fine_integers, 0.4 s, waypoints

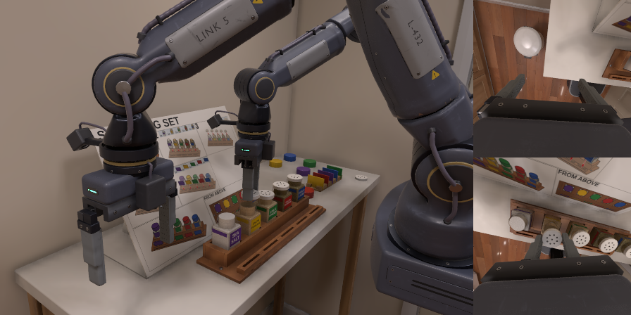R 419 173 128, 0 -1 -100, 29 -96 0, 40. L 398 516 157, 0 0 -100, 0 -100 0, 110. Base. Camera 59 808 427, 51 -81 -29, -84 -54 3
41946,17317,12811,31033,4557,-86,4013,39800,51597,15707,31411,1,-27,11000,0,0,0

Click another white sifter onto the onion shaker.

42222,17738,11633,31051,4606,-44,3020,39768,51486,15783,31420,-1,-14,11000,-13,-3,-1
